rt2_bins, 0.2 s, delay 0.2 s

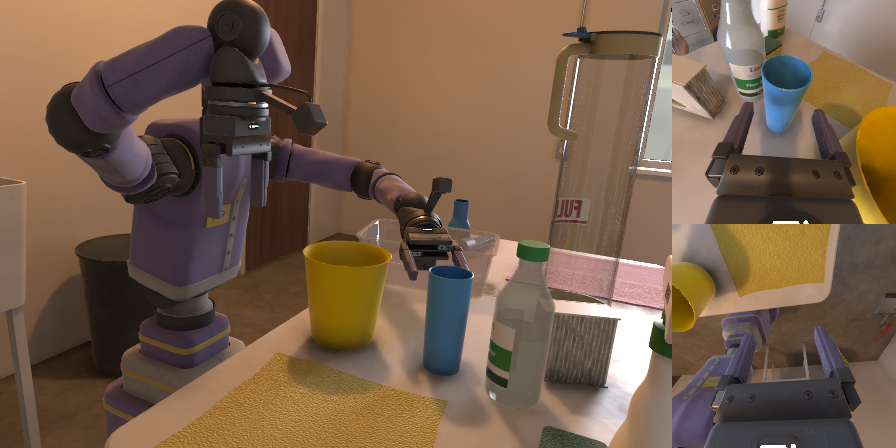R 380 -316 1007, 0 0 -100, 0 -100 0, 68. L 535 -32 878, 53 -78 -33, -83 -56 0, 68. Camera 736 -777 1126, -44 87 -24, 89 46 5

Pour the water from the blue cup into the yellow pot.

0 128 128 128 128 128 128 0 136 117 126 128 128 128 0
